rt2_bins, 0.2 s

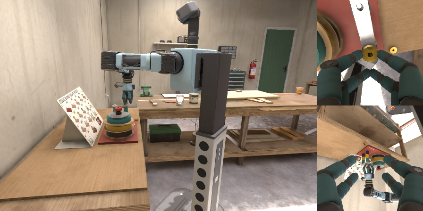R 388 -334 1166, 7 67 -74, -99 11 1, 46, tips 19 -31 131, 19 31 131, -19 30 131, -19 -31 131. L 452 130 1002, 0 0 -100, 54 -84 0, 20, tips 19 18 130, 19 -19 130, -19 -5 126, -19 6 126. Base. Camera -480 1018 1322, 58 -77 -26, -80 -60 2

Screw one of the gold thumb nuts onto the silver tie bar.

0 128 128 128 128 128 128 150 128 128 128 128 128 128 128 128 128 128 128 128 127 134 128 127 126 39 242 128 128 128 128 128 128 128 128 128 128 128 128 128 128 128
